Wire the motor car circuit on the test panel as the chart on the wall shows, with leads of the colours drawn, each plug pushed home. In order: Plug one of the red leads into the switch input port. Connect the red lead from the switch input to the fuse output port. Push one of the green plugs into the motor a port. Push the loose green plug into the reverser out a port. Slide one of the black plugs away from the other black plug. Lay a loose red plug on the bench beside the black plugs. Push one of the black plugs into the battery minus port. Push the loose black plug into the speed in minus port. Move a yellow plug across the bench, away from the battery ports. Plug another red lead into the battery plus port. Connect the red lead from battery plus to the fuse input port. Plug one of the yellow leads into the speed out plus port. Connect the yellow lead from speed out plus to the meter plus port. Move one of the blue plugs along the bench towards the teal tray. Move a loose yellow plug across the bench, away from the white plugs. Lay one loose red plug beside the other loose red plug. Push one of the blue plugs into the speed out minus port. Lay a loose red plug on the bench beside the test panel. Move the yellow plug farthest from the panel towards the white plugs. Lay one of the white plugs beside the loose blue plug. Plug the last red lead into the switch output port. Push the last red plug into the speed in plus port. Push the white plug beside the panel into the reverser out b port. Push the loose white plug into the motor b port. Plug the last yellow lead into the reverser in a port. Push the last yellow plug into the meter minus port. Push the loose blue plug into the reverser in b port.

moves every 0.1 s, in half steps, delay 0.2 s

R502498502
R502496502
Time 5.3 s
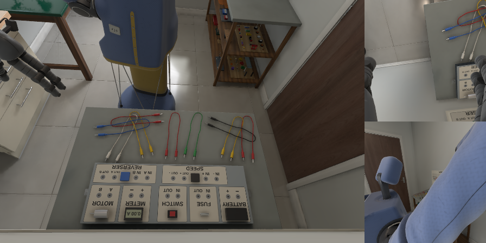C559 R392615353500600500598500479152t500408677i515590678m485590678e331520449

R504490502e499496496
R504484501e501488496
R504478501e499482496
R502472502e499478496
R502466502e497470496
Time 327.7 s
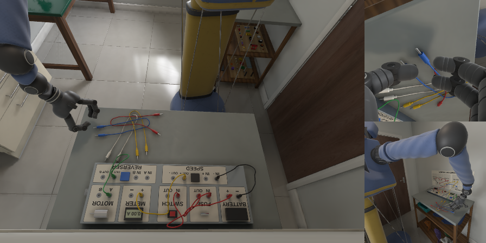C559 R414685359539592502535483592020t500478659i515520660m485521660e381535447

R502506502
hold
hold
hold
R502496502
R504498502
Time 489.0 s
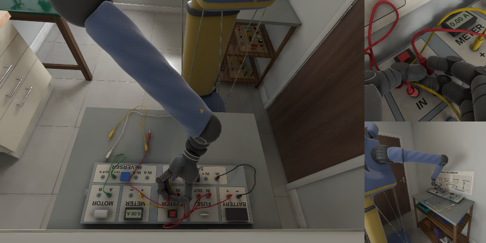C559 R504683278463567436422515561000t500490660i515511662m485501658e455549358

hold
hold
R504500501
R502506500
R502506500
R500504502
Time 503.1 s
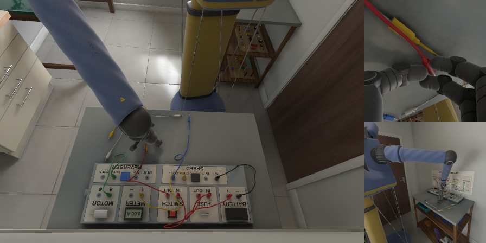C559 R480694349506592538421481559000t500492658i515516661m485502659e420546382

R502458498
R502474500
hold
R502496502
hold
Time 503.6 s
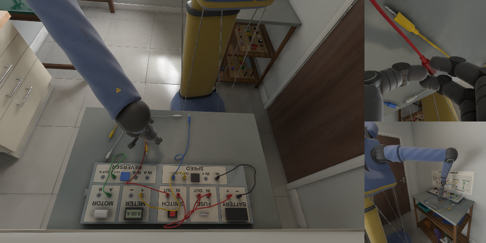C559 R480685347506592538421481559000t500492658i515515660m485502659e418543384

R506490503
R519466507
R535438509498500502500
R549414510493504509500e498462498
R559402512486506518500
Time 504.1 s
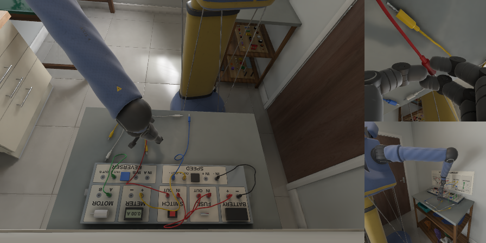C559 R481684348506592538421481558000t500492658i515515660m485502659e418541384

R571398513483508522500
R579402514481510524500
R593414510477510525500
R602432507477510525500e582466428
R600452505477510523500e597468422
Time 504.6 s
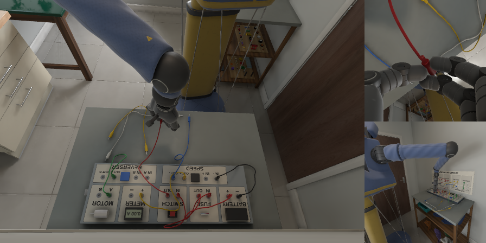C559 R498657350493597524428479566000t500492658i515515660m485502659e420530381

R593468502479510521500e607468423
R587480501480508518500e616460428
R581486496480506516500e626454434
R577490494480508516500e631460440
R576492492480508516500e636462447
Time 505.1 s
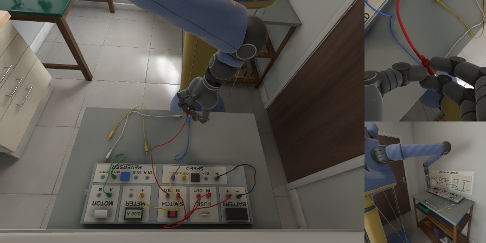C559 R523646350475597504440481577000t500492658i515515660m485502659e448520361

R575496483480506514500e635464457
R574498475478506513500e642468464
R572502473478506513500e645474472
R571506463476508513500e646480480
R567512452474508513500e645490488
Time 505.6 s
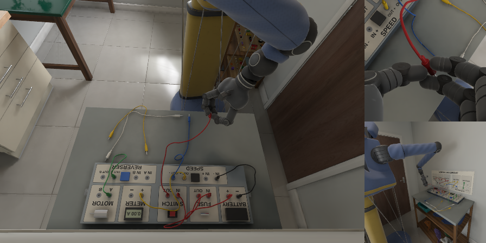C559 R544645346462592488447489584000t500492658i515515660m485502659e487509347

R554516440472506515500e646486497
R518524426470506514500e626488504
R479530413468506514500e594500506
R438530417468506512500e564504506
R410528430468504510500e526514501
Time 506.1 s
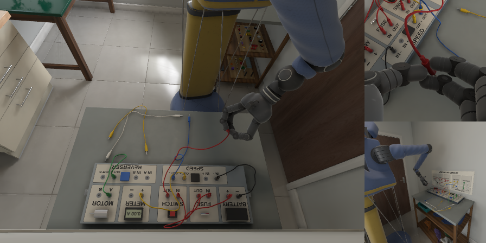C559 R557649330449580470454504589000t500492658i515515660m485502659e527504345

R404530435473502509500e489538493
R413538442481502508500e459560487
R445552455489500505500e465574487
R480566469e481576491
R498562484e495568495
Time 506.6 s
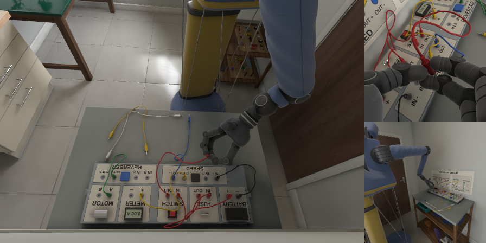C559 R536659308440566454458522588000t500492658i515515660m485502659e532511344

R502550498e502558496
R501526504
hold
hold
hold
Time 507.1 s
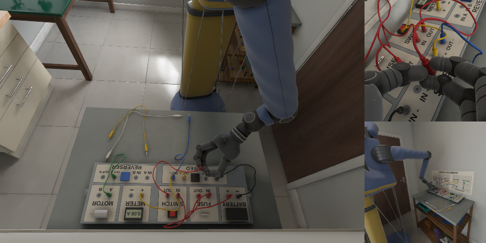C559 R534673303439564453457523587000t500492658i515515660m485502659e531525343

hold
hold
hold
hold
R516506488494504497500
R528516471491508495500
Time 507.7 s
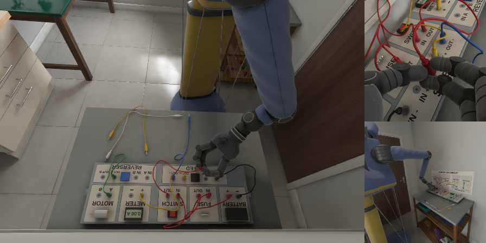C559 R534673303440564453457523587000t500492658i515515660m485502659e530525343

R533520466491510493500
R530520470493508493500
R520524482
R509522493498500500500
R502510498
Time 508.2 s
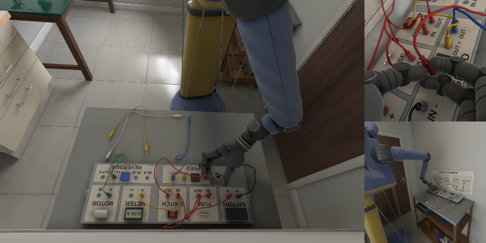C559 R540678296439564453464530588000t500492658i515515660m485502659e534532343

R502502502
hold
hold
hold
hold
hold
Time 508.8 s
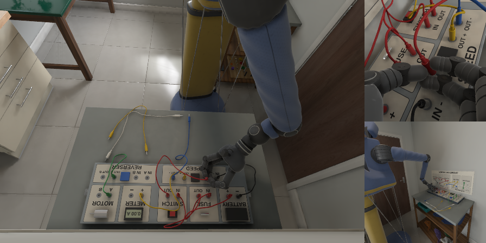C559 R541682295440564453464531588000t500492658i515515660m485502659e536535344

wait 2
R502500502
R502504502
R502506500
R500504500
R500502500
R502502502
R502502502
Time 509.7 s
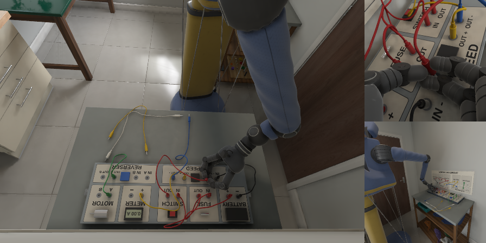C559 R541683295440564453464531588000t500492658i515515660m485502659e536537344

R500502502
R500502502
R500504502
R502496502
hold
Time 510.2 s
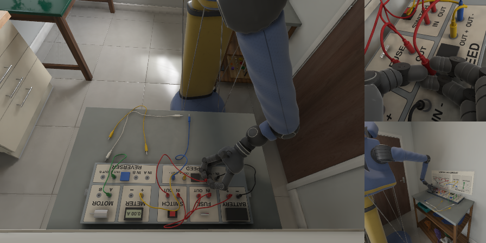C559 R541684294440564453464531588000t500492658i515515660m485502659e536538344

hold
hold
hold
hold
R502498502
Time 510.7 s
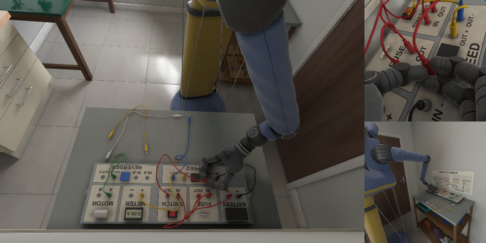C559 R541684294440564453464531588000t500492658i515515660m485502659e536538344

R501502504498500500500
R503504504500500498500
R503502506505500491500
R503500508510500485500
R505498509512502483500
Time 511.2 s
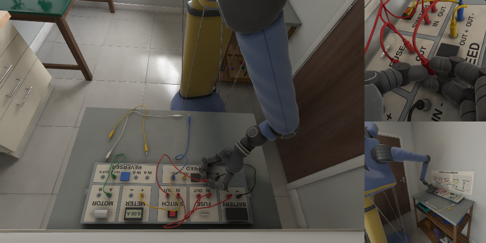C559 R541684294440564453464531588000t500491658i515515660m485502659e536538344

R505498509512502483500
R507500511512500483500
R507500511512500481500
R507500511512500481500
R507498511512500481500
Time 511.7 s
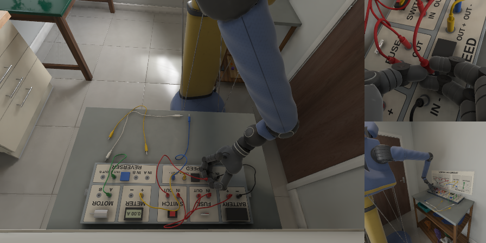C559 R542684296448576460469527591000t500491658i515514660m485502659e522531342

R507498509512502481500
R507498509512502485500
R507500507507500491500
R503500504
hold
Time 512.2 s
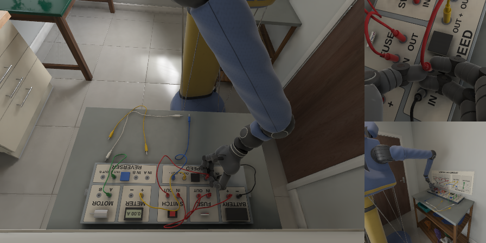C559 R543685297461587470473521594000t500491658i515515661m485502659e508527342

hold
R501500504t500511492i500490495m500493496e490514501
R499502504502500498500t500516489i500486493m500489493e480520501
R499506504505498495500t500517488i500485492e467524504
R500510502507498491500e455526506
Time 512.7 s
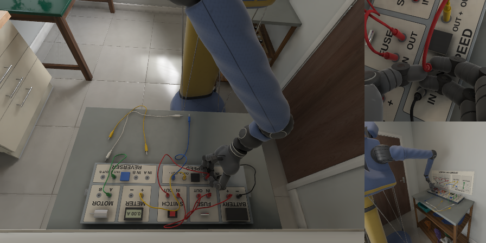C559 R543685297463588471473520594000t500491658i515515661m485501659e506527343

R499514506511496489500e440536508
R499512504514494486500e432540511
R499518508516494484500e429548515
R499518506514494484500e433548518
R499518506512496487500e458536513
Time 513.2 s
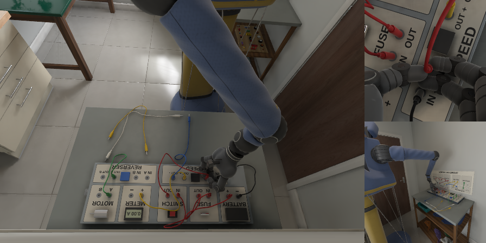C559 R543687297471593477472515595000t500492657i515515660m485500658e493533344

R501518508507498493500
hold
Rt500516490i500485493
hold
hold
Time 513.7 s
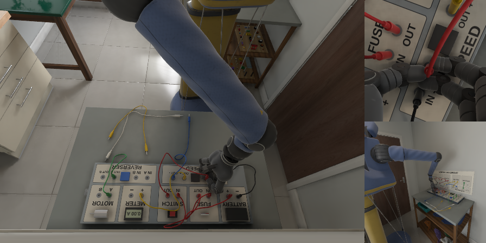C559 R543688297479596484470510595000t500492657i515515659m485500657e483538347

R501510508t500508496i500492497m500495498
R501504508t500501500i500499500m500499500
R501498508t500499500i500501500m500501500
R501490508t500498500i500503500m500503500
R501476506t500497500i500504500m500504500
R503462504t500492501i500508500m500513501
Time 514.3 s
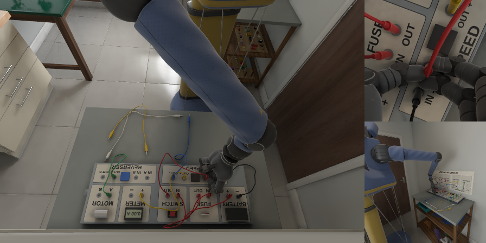C559 R543688297480597484470509595000t500490657i515515659m485500658e483538347

R507454507t500481500i500515500m500521501
R509450509t500477502i500520509m500525503
R513442512i500515507m500522503
R517436512i500506501m500514502
R518434514t500498501i500499495
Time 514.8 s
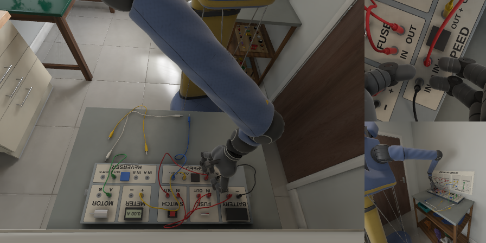C559 R544679299480597484470510595033t500471659i515531662m485521659e480532347

R516436514e502462500
R515442512
R515448510502500500500
R507468507
hold
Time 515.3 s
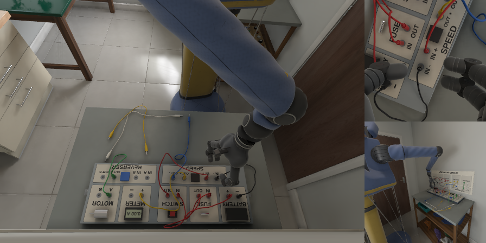C559 R548662302480597484470510595049t500463660i515535661m485535661e479521347

hold
hold
hold
hold
R472496511t500509498i500492499m500492499
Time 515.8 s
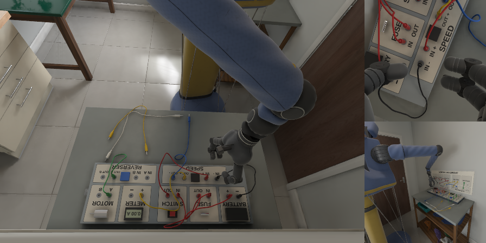C559 R548659302480597484470509595049t500463660i515535661m485535661e479519348

R439496518498502500500t500512498i500488499m500489499
R416498523492516497500m500490499
R412498525489534494500e417502532
R414496525485546492500i500495500m500495500
R422494524483550492500t500501500
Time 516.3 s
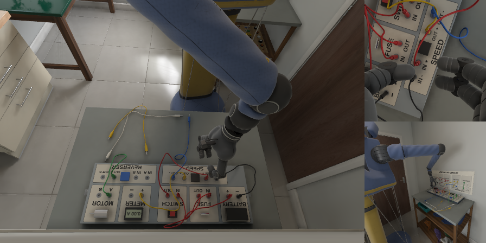C559 R534659306480596483479513597028t500474659i515525660m485525660e467519351

R424498523481554491500t500502500
R429498521479554491500t500499500
R431498521479554489500t500503498i500497498m500497498e432512540
R433496522479554487500t500501499i500499499m500499499e434510544
R435496520480554485500t500503499i500497499m500497499e434512544
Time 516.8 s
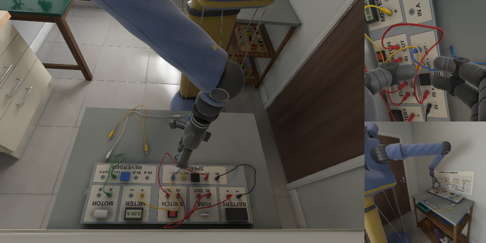C559 R513658311479595476529530591022t500476658i515521660m485521660e445521362

R437496520480554485500t500501501i500501501m500501501e434518546
R439496518480554485500e440514547
R439502522480554485500m500502501
R439496518478554483500
R441496519478552481500
